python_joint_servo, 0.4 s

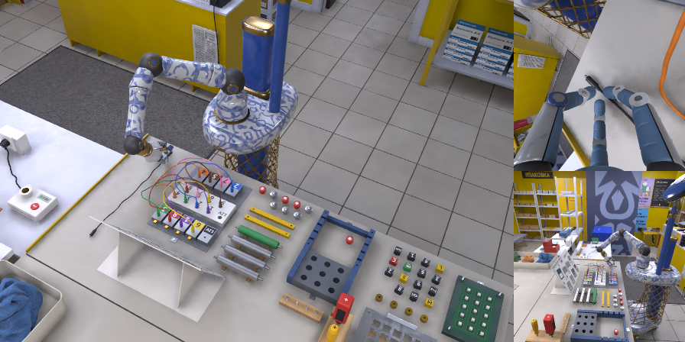R joints 54 67 52 96 -49 90 20, 361 -158 871, -65 1 -76, 76 0 -65, 14, tips 0 -15 147, 13 8 147, -13 8 147. Torso joints 575. Base. Camera 1518 870 2382, -62 -31 -72, -49 87 4
arm.servo_j([0.950, 1.162, 0.899, 1.681, -0.854, 1.565, 0.340])
arm.gripper.move(0.014)
arm.move_thumb(0.000, -0.015, 0.147)
arm.move_index(0.013, 0.008, 0.147)
arm.move_middle(-0.013, 0.008, 0.147)
torso.move(0.575)
base.move(0.000, 0.000, 0.000)

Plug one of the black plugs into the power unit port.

arm.servo_j([0.959, 1.162, 0.889, 1.713, -0.871, 1.543, 0.337])
